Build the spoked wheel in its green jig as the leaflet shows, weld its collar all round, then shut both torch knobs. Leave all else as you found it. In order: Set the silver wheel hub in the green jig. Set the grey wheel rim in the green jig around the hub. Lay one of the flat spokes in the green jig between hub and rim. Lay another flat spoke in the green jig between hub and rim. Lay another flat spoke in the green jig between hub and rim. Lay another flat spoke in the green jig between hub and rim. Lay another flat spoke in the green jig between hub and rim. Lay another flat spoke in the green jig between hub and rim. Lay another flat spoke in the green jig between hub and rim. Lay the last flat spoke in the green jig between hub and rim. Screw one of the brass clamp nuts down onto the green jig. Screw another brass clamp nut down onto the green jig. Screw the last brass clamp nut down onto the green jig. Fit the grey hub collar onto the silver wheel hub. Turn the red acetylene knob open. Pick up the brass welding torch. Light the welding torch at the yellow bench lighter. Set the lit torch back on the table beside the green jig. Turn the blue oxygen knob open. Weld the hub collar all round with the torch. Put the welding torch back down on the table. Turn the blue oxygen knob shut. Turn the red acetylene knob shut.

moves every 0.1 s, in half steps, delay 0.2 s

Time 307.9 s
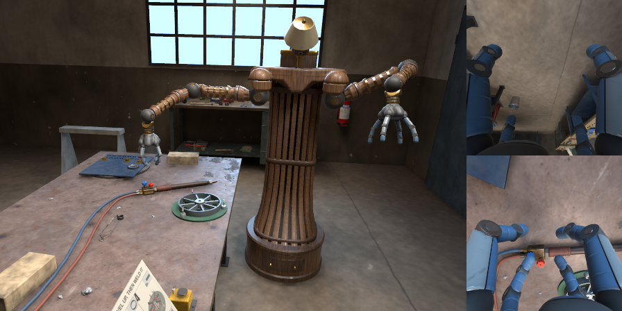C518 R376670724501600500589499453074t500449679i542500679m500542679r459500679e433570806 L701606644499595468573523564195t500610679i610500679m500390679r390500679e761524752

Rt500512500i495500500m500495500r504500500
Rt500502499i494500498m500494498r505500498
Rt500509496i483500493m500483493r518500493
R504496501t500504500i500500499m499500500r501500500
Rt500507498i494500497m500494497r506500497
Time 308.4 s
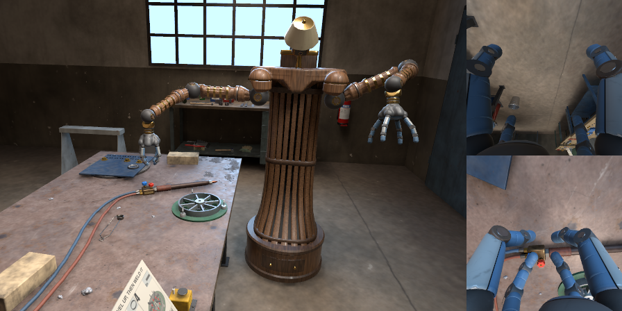C518 R376670724500600500588500453047t500463678i530500678m500530679r469500678e433570806 L701606644499595468573523564195t500610679i610500679m500390679r390500679e761524752

Rt500497502i509500503m500509503r492500503
Rt500498501i504500502m500504501r497500501
Rt500499502i506500503m500507503r494500503
hold
Rm500502501 B496499501
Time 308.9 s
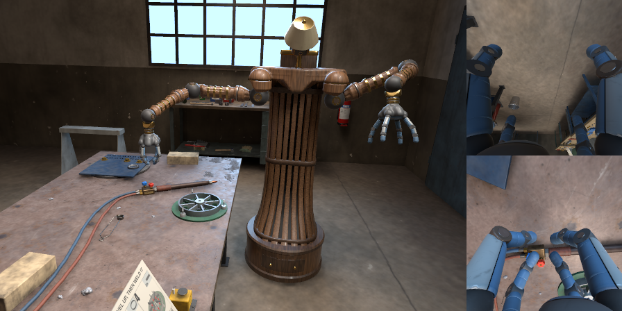C518 R377670724500600500588500453043t500466678i530500678m500529678r471500678e433570806 L702606644499595468573523564195t500610679i610500679m500390679r390500679e761524752

B488497503
B479495506
B470493508
B462492510
B456490511
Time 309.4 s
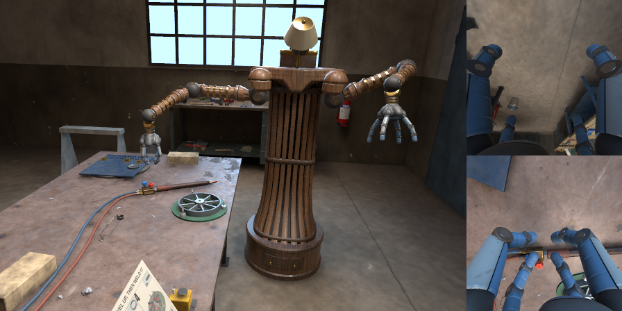C518 R377670729500600500589500455044t500468679i531500679m500532679r469500679e433570813 L704606654499595468572523565195t500610679i610500679m500390679r390500679e762524764

R503498500 B450488513
B445487515
B440486516
B437485517
B435485518
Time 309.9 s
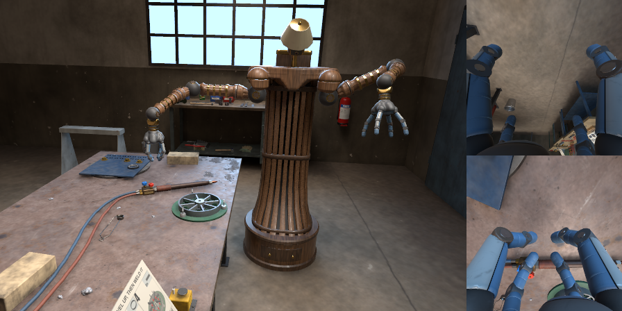C518 R379670746500600500591500460044t500468679i531500679m500532679r469500679e430570833 L709606689501595468569523569195t500610679i610500679m500390679r390500679e761524801

B433484518
B433484517
B434485517
B437485517
B440486516
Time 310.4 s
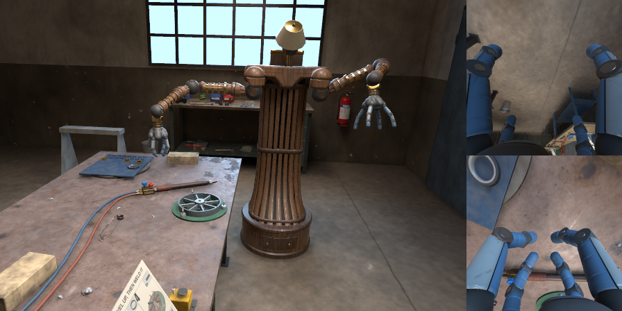C518 R381670766500600500594500465044t500468679i531500679m500532679r469500679e427570853 L713606730503595468565523573195t500610679i610500679m500390679r390500679e759524840

B444487515
B450488514
B456489512
B463491510
B470494508
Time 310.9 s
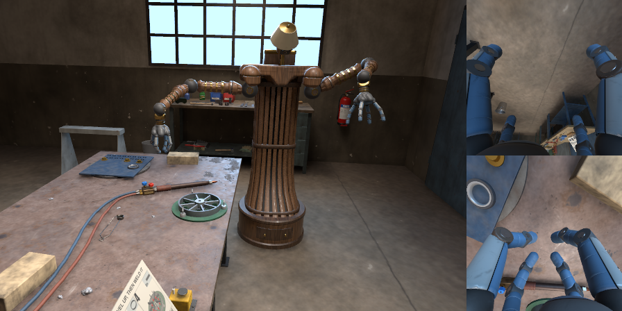C518 R381670785500600500596500471044t500468679i531500679m500532679r469500679e421570875 L715606768505595468560523577195t500610679i610500679m500390679r390500679e754524881

B478496506
B487497503
B495498501
B496493501
B491482503
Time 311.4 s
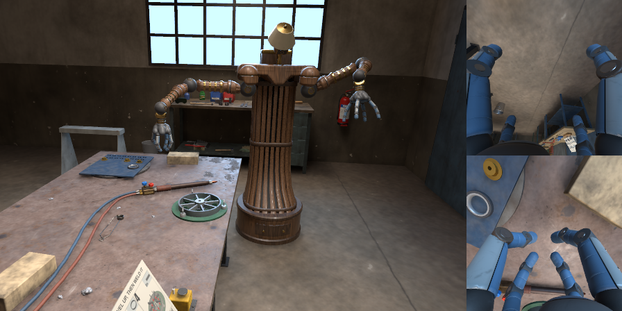C518 R380670793500600500596500473044t500468679i531500679m500532679r469500679e418570885 L715606784506594468558523578195t500610679i610500679m500390679r390500679e751524901

B484470505
B478461506
B474453506
B471448507
B471446508
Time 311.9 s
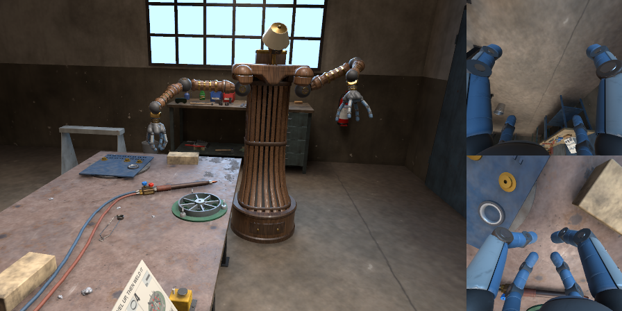C518 R365669798500600500597500475044t500468679i531500679m500532679r469500679e401570891 L700606794506595468557523579195t500610679i610500679m500390679r390500679e733524913

B472448508
B474452507
B477459506
B482467505
B487477503
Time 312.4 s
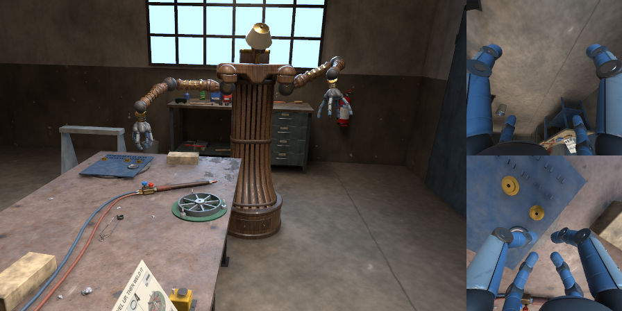C518 R342670804501600500597499477044t500468679i531500679m500532679r469500679e378570898 L676606809507595468555523580195t500610679i610500679m500390679r390500679e710524927

B494489501
hold
hold
hold
hold
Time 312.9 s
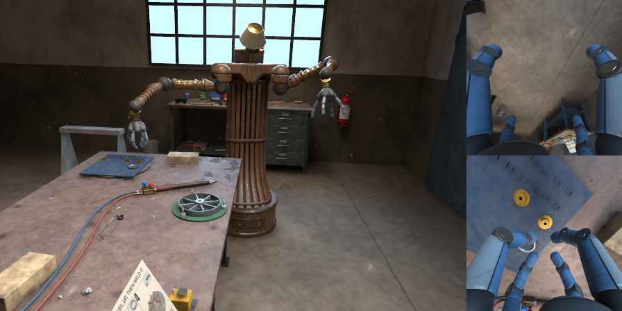C518 R335670806500600500598500478044t500468679i531500679m500532679r469500679e368570901 L669606814507595468554523581195t500610679i610500679m500390679r390500679e699524934

hold
hold
hold
hold
hold
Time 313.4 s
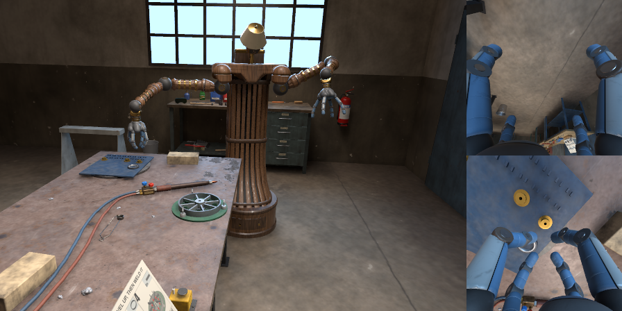C518 R334670807500600500597500478044t500468679i531500679m500532679r469500679e368570901 L669606814507595468554523581195t500610679i610500679m500390679r390500679e699524934

R501512508
R498530514
R496548517500502500500
R496556517499502502500e499530502
R499548510e500526497
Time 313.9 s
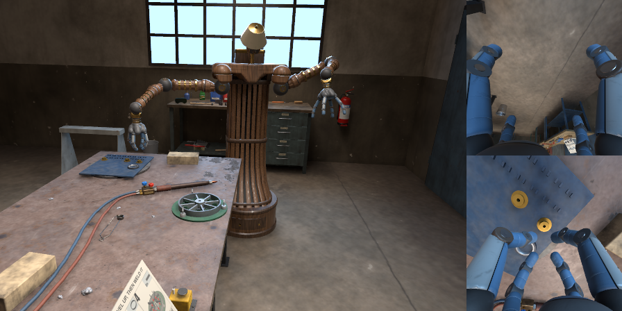C518 R334675808500600500597500478044t500468679i531500679m500532679r469500679e368572902 L669606814507595468554523581195t500610679i610500679m500390679r390500679e699524934

R502534504e501522496
R502520501e501514493
R502514504e501508496
R500506503
hold
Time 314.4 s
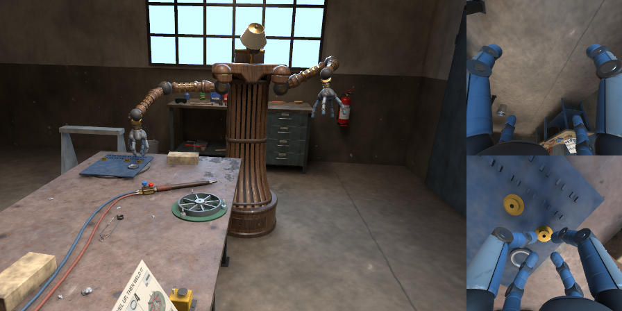C518 R334686810500600500597500477044t500468679i531500679m500532679r469500679e368579902 L669606814507595468554523581195t500610679i610500679m500390679r390500679e699524934

R502498501
hold
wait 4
R502496504
hold
hold
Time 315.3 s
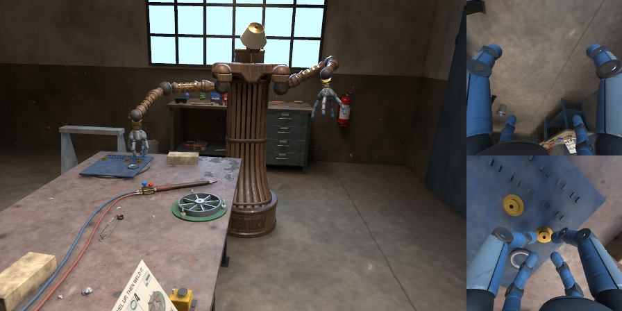C518 R334686810500600500597500477044t500468679i531500679m500532679r469500679e368579902 L669606814507595468554523581195t500610679i610500679m500390679r390500679e699524934

R502498501
R502510501
R502528501
R500538500
R502538501
R500532503
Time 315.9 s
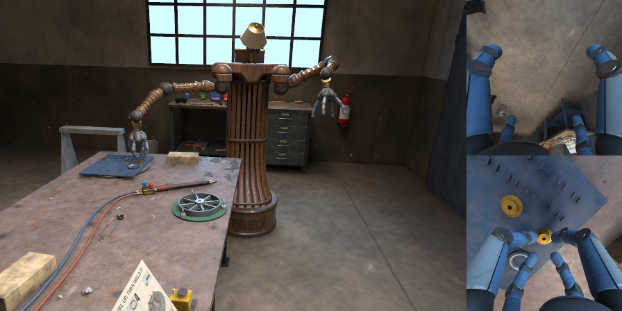C518 R333691810500600500597500477044t500468679i531500679m500532679r469500679e368583901 L669606814507595468554523581195t500610679i610500679m500390679r390500679e699524934

R502522501
R503512503
R502504501
R502498501e500494494
hold
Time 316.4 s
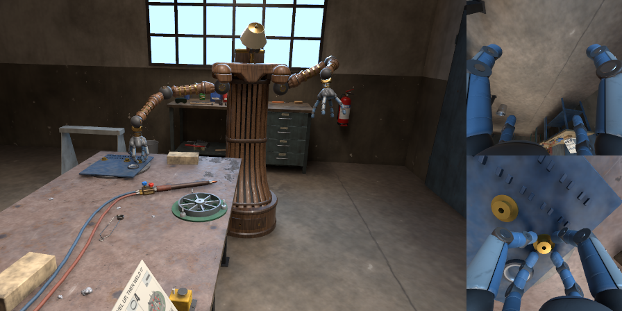C518 R333698810500600500597500477044t500468679i531500679m500532679r469500679e369587900 L669606814507595468554523581195t500610679i610500679m500390679r390500679e699524934

Rt500506500i495500500m500494500r505500500
Rt500511500i489500500m500488500r511500500
Rt500512500i488500500m500487500r512500500
Rt500509500m500491499
Rt500505496i491500494m500491494r509500494
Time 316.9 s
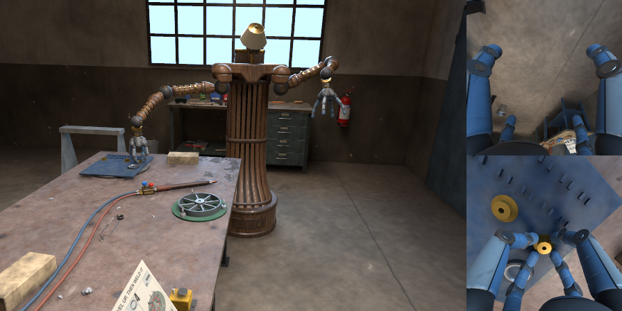C518 R333698810500600500597500477034t500473679i527500679m500527680r473500679e368586899 L669606814507595468554523581195t500610679i610500679m500390679r390500679e699524934

Rt500513491i479500486m500479486r521500486
Rt500520486i469500478m500468478r531499478
hold
Rm498470480
hold
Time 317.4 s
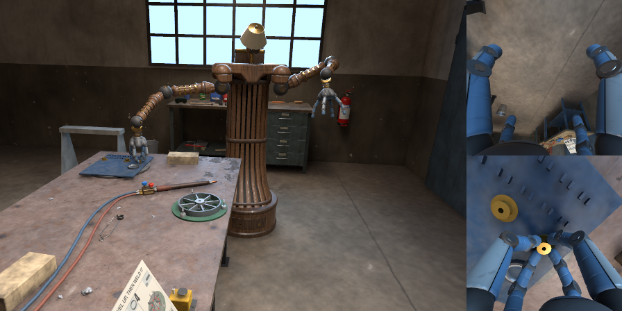C518 R334698810500600500597500477024t500479678i523497678m502522679r477502679e368586899 L669606814507595468554523581195t500610679i610500679m500390679r390500679e699524934

hold
R500480503
R500460503
R502434501
R502414501e495452506
R500406503e496444507
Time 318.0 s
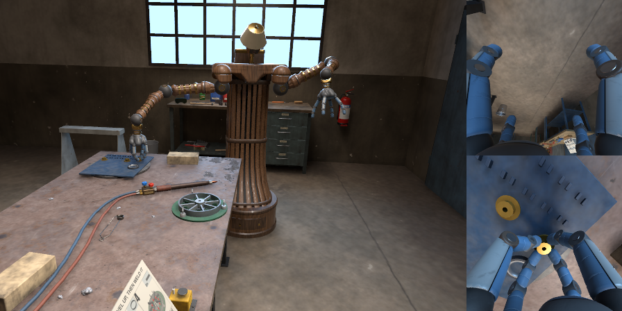C518 R334693810500600500597500477024t500479678i523498678m502522679r477502679e368584901 L669606814507595468554523581195t500610679i610500679m500390679r390500679e699524934

R502412501e499448507
R502432501
R502456501
R502476501
hold
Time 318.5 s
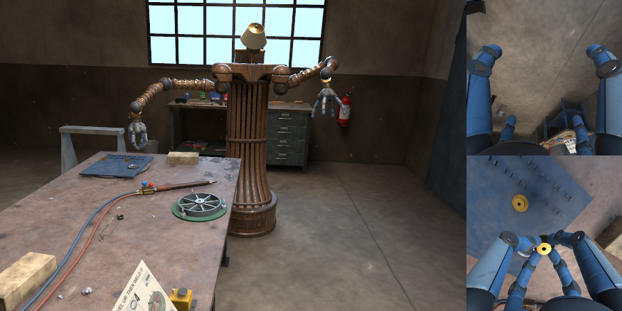C518 R333672810499600500597500477024t500479678i523498678m502522679r477502679e367571904 L669606814507595468554523581195t500610679i610500679m500390679r390500679e699524934

hold
hold
hold
B503506499
B509517497
B515529495
